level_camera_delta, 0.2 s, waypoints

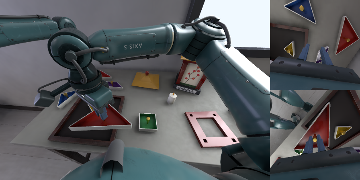R -113 264 172, 0 100 -2, -81 1 59, 14. L -262 259 408, 1 100 1, 15 -1 99, 38. Base. Head -10 42. Camera 1185, 0 67 74, 100 0 0

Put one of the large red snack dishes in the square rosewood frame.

R440510496501510500486 L500500500500500500500 B500500500
